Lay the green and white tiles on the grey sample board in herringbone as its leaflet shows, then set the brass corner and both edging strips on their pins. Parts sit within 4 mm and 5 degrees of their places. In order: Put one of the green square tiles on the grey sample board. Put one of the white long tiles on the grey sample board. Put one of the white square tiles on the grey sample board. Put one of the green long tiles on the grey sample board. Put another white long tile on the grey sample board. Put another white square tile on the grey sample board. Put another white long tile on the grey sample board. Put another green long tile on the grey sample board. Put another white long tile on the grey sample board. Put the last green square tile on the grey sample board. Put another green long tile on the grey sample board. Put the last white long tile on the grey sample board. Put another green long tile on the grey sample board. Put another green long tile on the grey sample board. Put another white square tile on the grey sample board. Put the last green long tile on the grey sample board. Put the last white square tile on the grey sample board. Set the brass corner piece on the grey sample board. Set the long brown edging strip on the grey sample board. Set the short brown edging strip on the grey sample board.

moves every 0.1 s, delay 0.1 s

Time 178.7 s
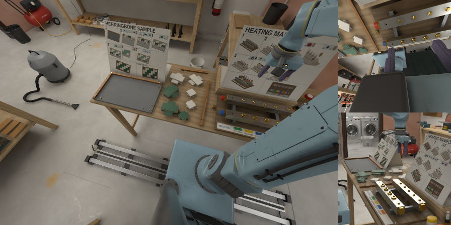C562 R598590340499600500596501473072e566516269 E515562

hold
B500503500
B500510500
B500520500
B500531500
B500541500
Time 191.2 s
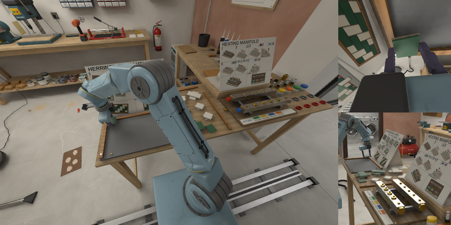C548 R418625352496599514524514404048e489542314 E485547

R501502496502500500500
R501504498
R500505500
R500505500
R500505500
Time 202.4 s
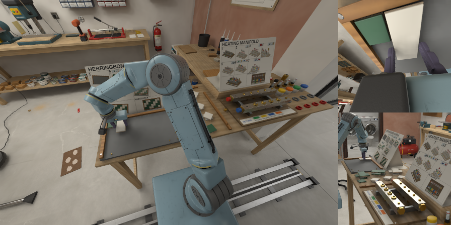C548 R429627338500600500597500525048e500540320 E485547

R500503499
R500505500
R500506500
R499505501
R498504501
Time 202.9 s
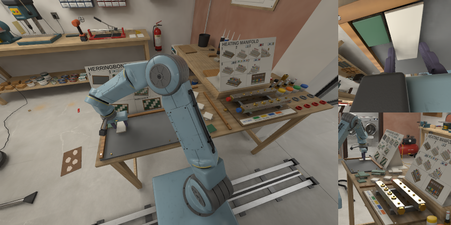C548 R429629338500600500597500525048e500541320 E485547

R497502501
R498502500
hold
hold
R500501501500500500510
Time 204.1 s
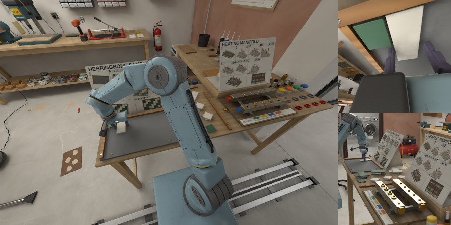C548 R428631338500600500597500524056e498542321 E485547

R521476508500501500500
R534476515500504500503
R545481519500506500500
R551488521500508500500e536484491
R555494523499509500500
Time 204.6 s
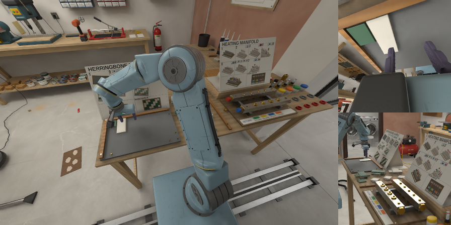C548 R439620343500600501598500521058e510534316 E485547

R556497523499511500500
R555499522500512500500
R556500523500512499500
R556500523500512499500
R555500523500513500500
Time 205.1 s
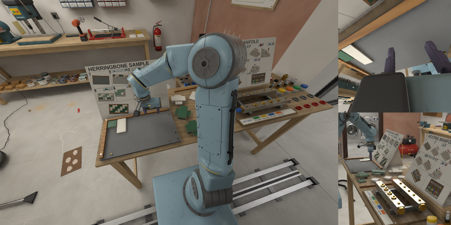C548 R472618356500600500600500499059e527527310 E485547

R556499523500514500500
R556500523500513500500
R554500522500512500500e519500500
R555500523500513499500e520501503
R556500523500512499500
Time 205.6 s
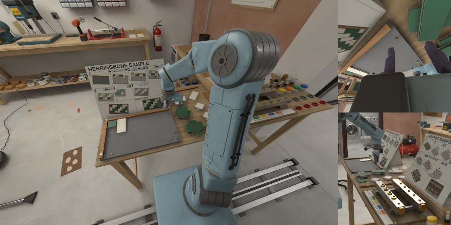C548 R502618369499600500597501475059e537526307 E485547

R555500523500511500500
R555502523500511500500
R554505522500510500500
R548509519500507500500
R541512517500505499500
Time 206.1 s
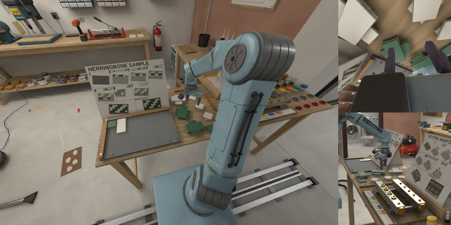C548 R529619380500600500590500457059e547528311 E485547

R526514512500503499500
R514514506
R505508502
hold
R500500500
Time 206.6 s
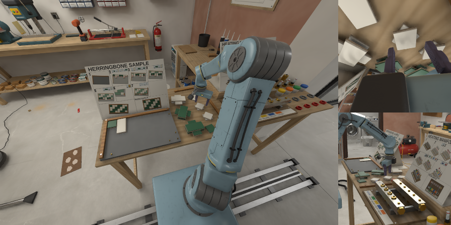C548 R545625386500600500587500451059e552531317 E485547

hold
R500501500
R500506500500501500500
R500511500
R500512500
R500510500
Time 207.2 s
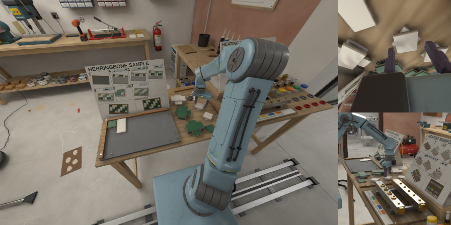C548 R545629386500600500587500450059e552532318 E485547

R500508500
R500505500
R500503500
hold
hold
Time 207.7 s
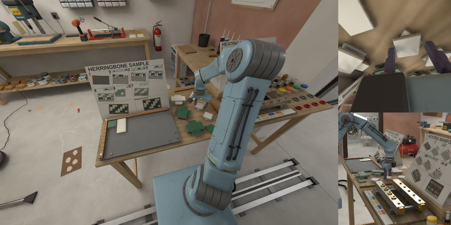C548 R545632387500600500587500450059e553533320 E485547

R499499500500500500482
hold
R500500500
hold
hold
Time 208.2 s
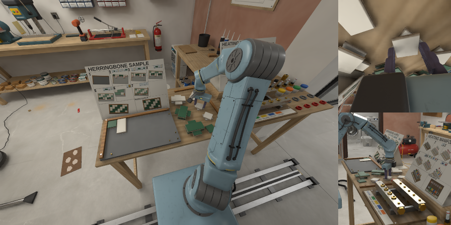C548 R545632387500600500587500450048e553533320 E485547

hold
R500500500500500500490
hold
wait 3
R497491499
R493482497
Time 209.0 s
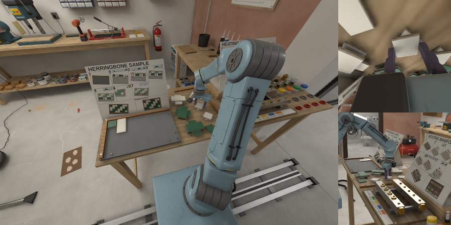C548 R545632386500600500587500450048e553533320 E485547

R480476493500498500500e493491485
R466475489500496500500
R454480485501493501500
R447487482501490501500
R444493481500489501500
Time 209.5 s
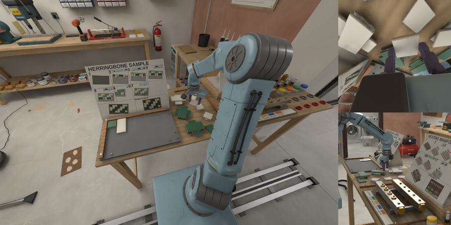C548 R531620382500600501590501455048e547528312 E485547

R443496481500488502500
R444498481500486502500
R444498481500485502500
R444498482500486502500e487502503
R443498481500486502500e486503506
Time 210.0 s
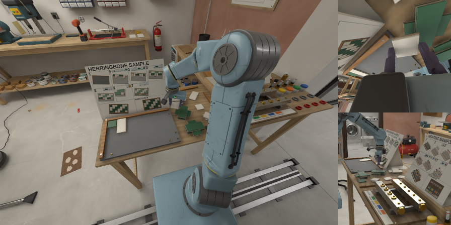C548 R500618371497600501598503479048e537526309 E485547

R443499481500485501500e484504508
R443499481500485501500
R444499481500486502500
R443500480500487502500
R443502481500488502500
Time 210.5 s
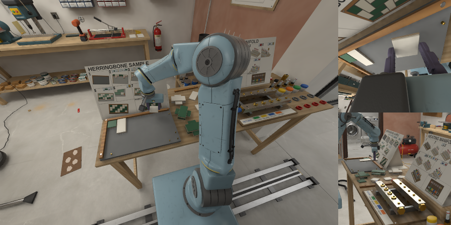C548 R469617361494600499600506505048e528529313 E485547

R444506481500489502500
R452511483500491501500
R461516486500494501500
R476518492500497501500
R489516497
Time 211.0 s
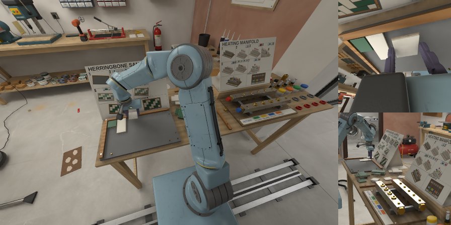C548 R442622351492600498597508524048e513536320 E485547

R496509500
R499503500e500502504
Re502501503
R501500500
hold
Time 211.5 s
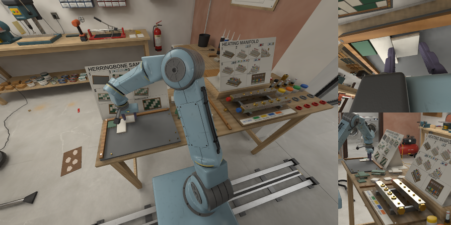C548 R439626351492600498597508524048e510538323 E485547

hold
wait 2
R499499499
R499500499
R500503500
R500505500
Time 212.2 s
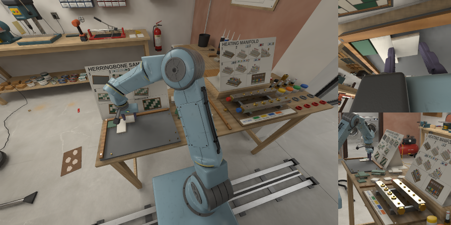C548 R438626350492600498597508524048e510538323 E485547

R500506500
R499505500
R497504501
R497502501
R498502500
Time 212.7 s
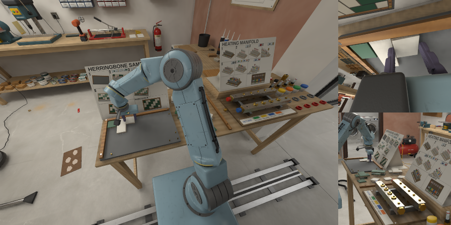C548 R438629350492600498597508524048e509539324 E485547

hold
hold
hold
R500500501500500500510
R500500501500500500508
hold
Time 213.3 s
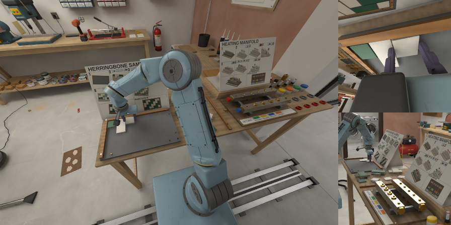C548 R437629350492600498597508524048e509540324 E485547

hold
hold
hold
R503491500
R509481502500501500500
R524475506500503499500
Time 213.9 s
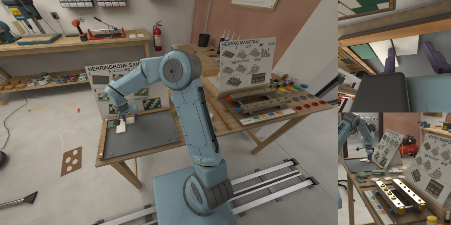C548 R438628351492600498597508524056e509539324 E485547

R539475510500505499503
R551481513500508499500
R559488515500511498500
R561494516500513498500e530487482
R561497516500514498500e527489484
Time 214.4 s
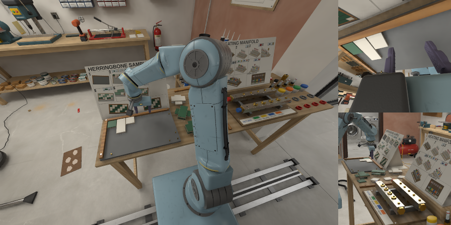C548 R460617357494600499599506512059e523530314 E485547

R561499516500514497500e522491485
R562499516500514497500
R563501516499514497500
R561503515499513498500
R555507514500510498500
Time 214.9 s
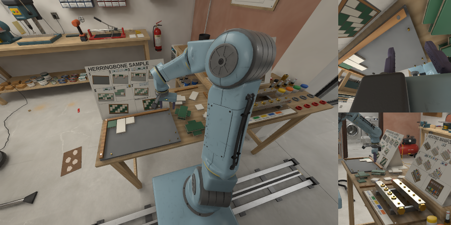C548 R494616365498600500599502486059e535525306 E485547

R547511512500508498500
R531514508
R517514505
R506509502
R502504500500501500500
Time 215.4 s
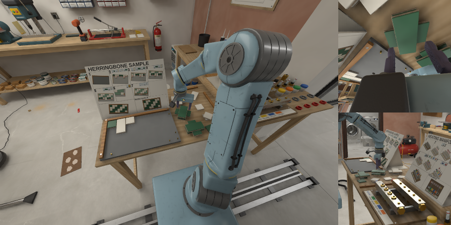C548 R515622371500600500597500474059e541526307 E485547

hold
hold
R499505500
R499511499
R499513499
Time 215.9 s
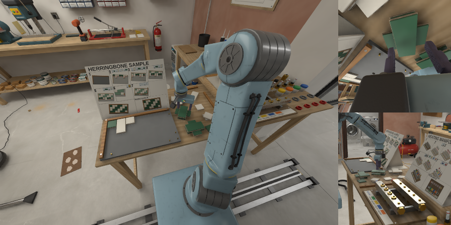C548 R515624371500600500596500473059e541526308 E485547

R500510499
R500508500500501499500
R500505500
hold
R500500500
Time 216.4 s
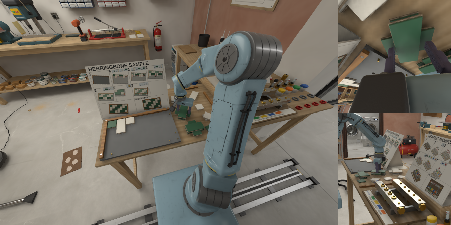C548 R515629370501600500596499472059e541528311 E485547

R500500500500500500482
hold
R500500500
hold
hold
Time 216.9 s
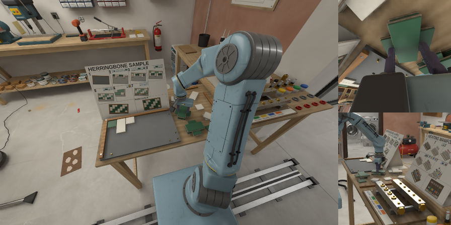C548 R515629370501600500596499472048e541528311 E485547

hold
R500500500500500500490
hold
hold
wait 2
R497490500
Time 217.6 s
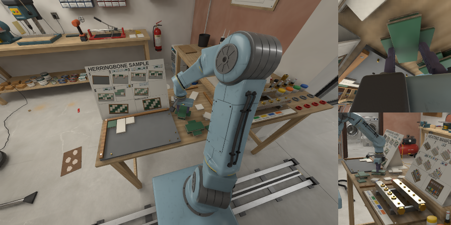C548 R515629370501600500596499472048e541528311 E485547

R492480499501501500500
R478474496501507501500
R464475494501514502500
R453481492501523503500
R449488492502530504500e486499497
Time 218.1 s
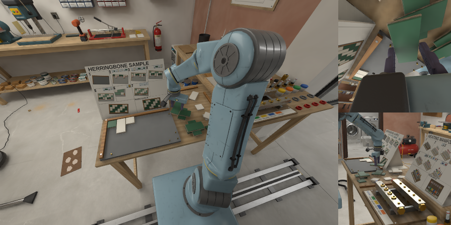C548 R503618368499600501591502458048e537525306 E485547

R450494493503532505500
R453497493503532505500
R453500493504532504500
R453503493504531503500
R455509494503527502500
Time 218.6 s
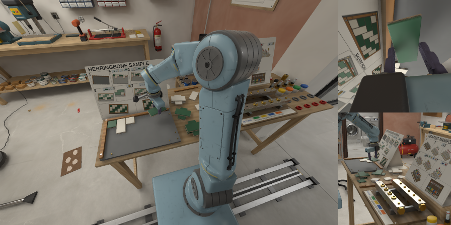C548 R477616364495599509550510414048e527525305 E485547

R459514494503522501500
R471518496502514501500
R484518497501506501500
R494513499
hold
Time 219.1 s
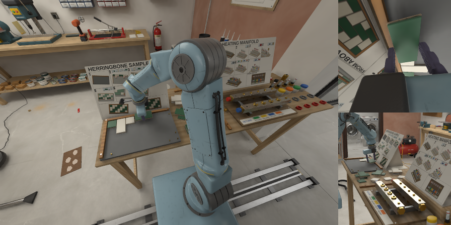C548 R461625362497599514524514404048e515529310 E485547

R501500500
hold
hold
R500500501
R499500501
R498502501500500499500
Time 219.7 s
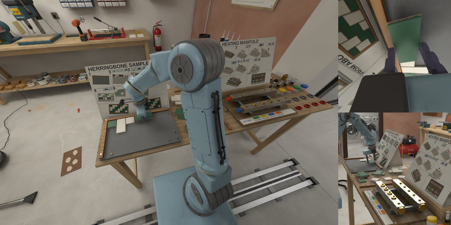C548 R461625362496599514524514404048e515530310 E485547

R499504500
R500506500
R500506500
R499504500
R498503500
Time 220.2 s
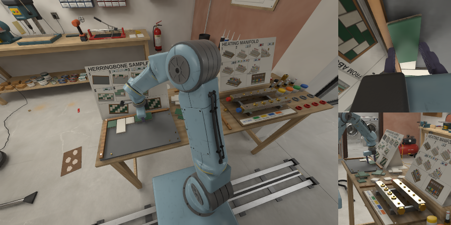C548 R460628362497599514525514404048e514531312 E485547

R498502501
R498502501
hold
hold
R500500500500500500510
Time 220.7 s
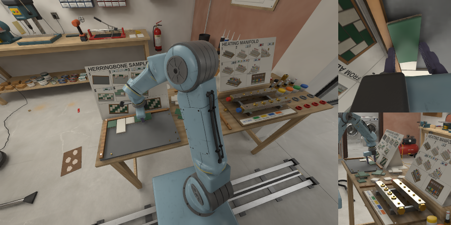C548 R459629362497599514524514404048e513531312 E485547

R500500500500500500508
hold
hold
hold
hold
R503492501
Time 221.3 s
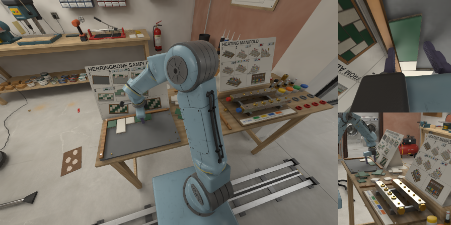C548 R459629362497599514524514404056e513531312 E485547

R507482503
R519477509500498500500
R533478514499495500503
R545484519498491500500
R550491522498488499500e528497502
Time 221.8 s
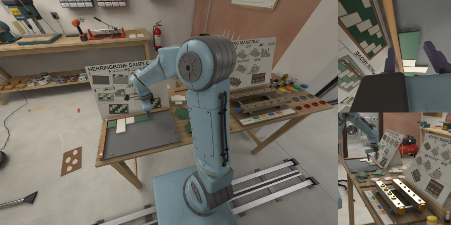C548 R470619367496599513529513405059e519528309 E485547

R553497524498485499500
R554501523497484499500
R554502523497482498500
R554503524497481498500
R553503525498481498500
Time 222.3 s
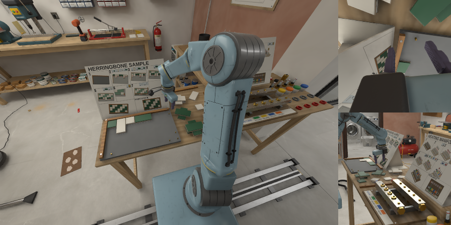C548 R499618380495600507557508418059e533528311 E485547

R553502526498481497500
R552502529498482497500e525511520
R549503532498483498500e525515524
R544503538498484498500e522519528
R537504542498485497500
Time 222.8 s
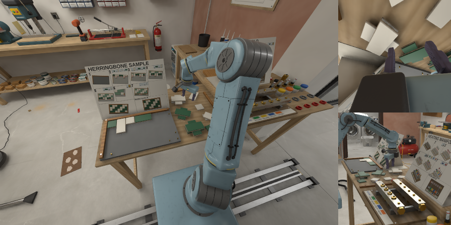C548 R527619396497600502581503442059e546533321 E485547

R527509541499489498500
R518515535500492499500
R509517522500495499500
R502516509
R499509502
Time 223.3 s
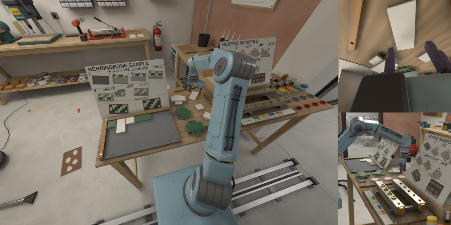C548 R539626413500600499590500456059e553546337 E485547

R500503501
hold
hold
R500506500
R500512500
R500514500
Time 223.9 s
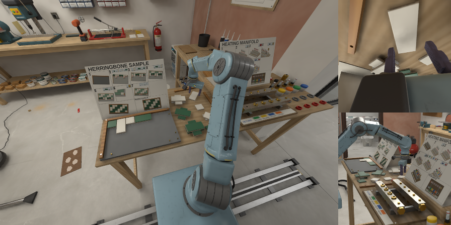C548 R539628413500600500590500456059e553547338 E485547

R500511500
R500508500
R500505500
hold
R500501500
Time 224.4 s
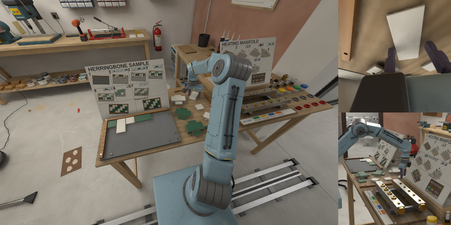C548 R539634413500600500590500456059e553549340 E485547

R500500500500500500482
R500500500
hold
hold
hold
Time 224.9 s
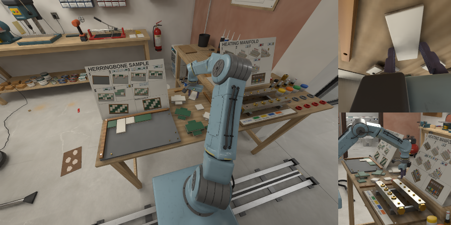C548 R539634413500600500590500456048e553549340 E485547

hold
R500500500500500500490
hold
hold
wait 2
R497490498
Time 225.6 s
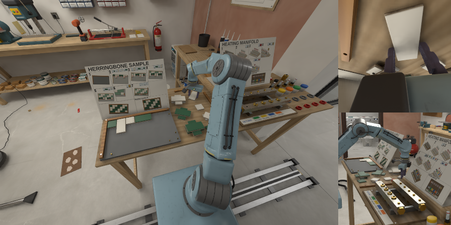C548 R539634413500600500590500456048e553549340 E485547

R494480494
R484473483501497500500
R473471473500494500500
R464475464500490499500e489476471
R459482459500487500500
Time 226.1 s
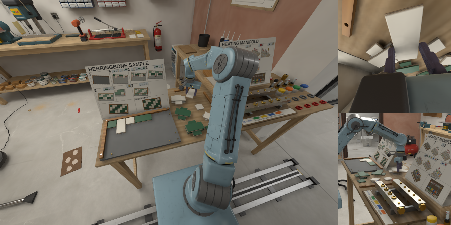C548 R532624406500600500591500459048e549541332 E485547

R458487456499485500500
R456489455499483500500
R456491455499482500500
R457492456500482500500
R456493456500483500500
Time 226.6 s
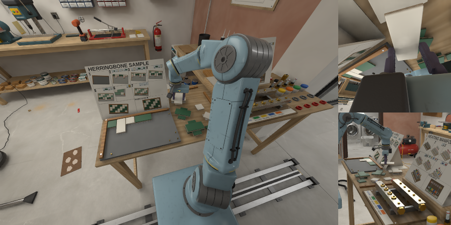C548 R506616380500600500600500491048e542530316 E485547

R456495455499483500500
R456500455500484500500
R457507457500486500500e488496490
R464517464499490500500
R473526473499493500500
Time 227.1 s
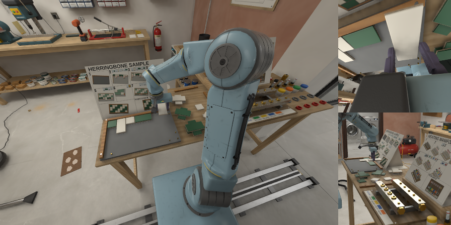C548 R482616356500600500598499520048e534525306 E485547

R484526485500496501500
R494520494
R499511499
hold
hold
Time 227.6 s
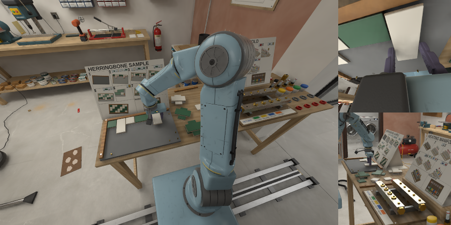C548 R476627350500600500597500525048e530527310 E485547

R501500500
hold
R500500500
R499501500
R499503500
R500504500
R500505500
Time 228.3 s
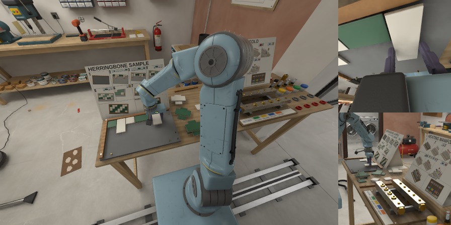C548 R476628350500600500597500525048e530528311 E485547

R500505500
R499505501
R498503502
R498502501
R499501500
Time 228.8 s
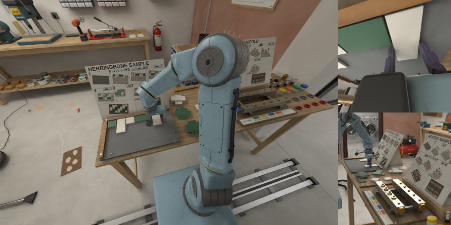C548 R476630351500600500597500524048e529529313 E485547

hold
hold
hold
R500500500500500500510
R500500500500500500507
hold
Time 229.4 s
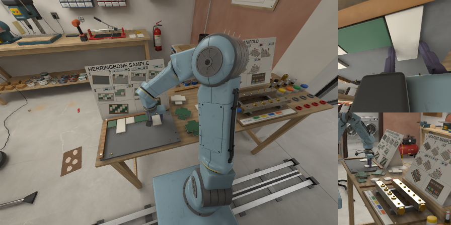C548 R476631351500600500597500525050e529529313 E485547

hold
hold
hold
R503490501
R509481502
R524476504500504500500
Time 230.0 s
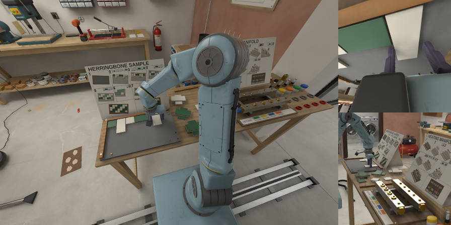C548 R476629351500600500597500525055e529528312 E485547

R540476507500508500503
R552482509500513500500
R559489510500517500500
R562495512500520500500
R562497511500521499500
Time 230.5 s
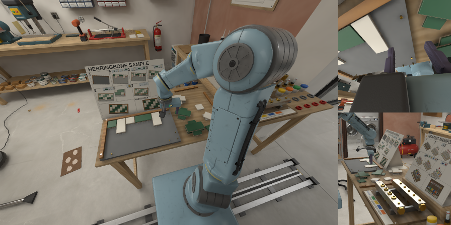C548 R499619355499600500600500506058e537523298 E485547

R562499512500522499500
R562500511500523500500
R562502511500522500500e517501502
R561504511500519500500
R555508511500515500500
